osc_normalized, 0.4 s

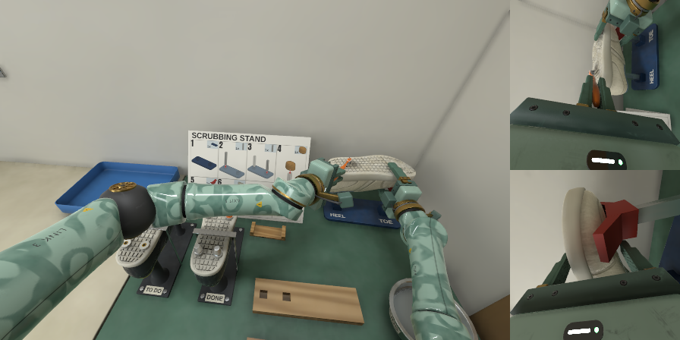R 704 -333 976, 100 8 0, 0 1 -100, 88. L 590 -146 1064, 72 -65 -24, -22 11 -97, 10. Base. Head 8 39. Camera 136 11 1428, 77 11 -63, 14 -99 0

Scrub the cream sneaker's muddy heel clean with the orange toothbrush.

[0.031, 0.101, -0.013, -0.023, -0.003, 0.069, -0.78, 0.019, -0.124, -0.005, 0.000, 0.000, 0.000, 1.00, 0.000, 0.000, 0.000, 0.000, 0.000]
